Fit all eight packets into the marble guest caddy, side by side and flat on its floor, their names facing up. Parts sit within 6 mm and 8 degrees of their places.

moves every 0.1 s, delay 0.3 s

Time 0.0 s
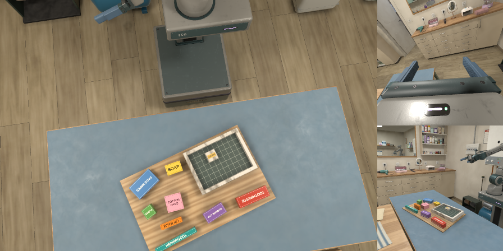C579 R434670368409529471477522595110e508628467

hold
B505500504
B516500513
B532501526
B545502538
B554502544
R501500499 B557502544
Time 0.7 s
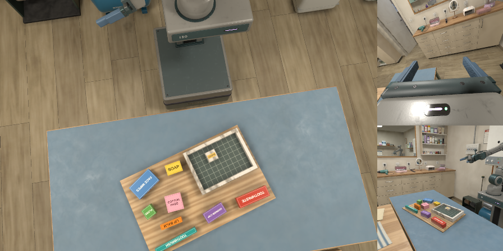C579 R437670359410529467473523594110e508628461

B555502543
B547502539
B535501529
B520501515
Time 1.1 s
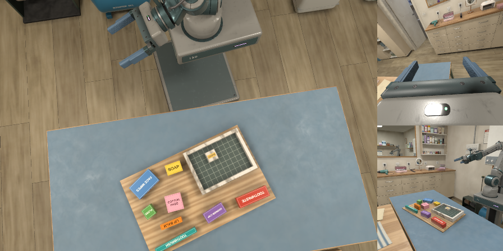C579 R455670328415529456461522589110e511628438

hold
hold
hold
hold
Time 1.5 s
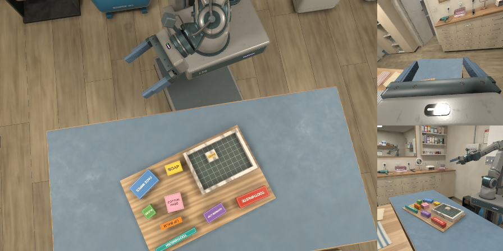C579 R464670315418529451456522587110e513628428

hold
hold
B500500500
R500500498501499500500
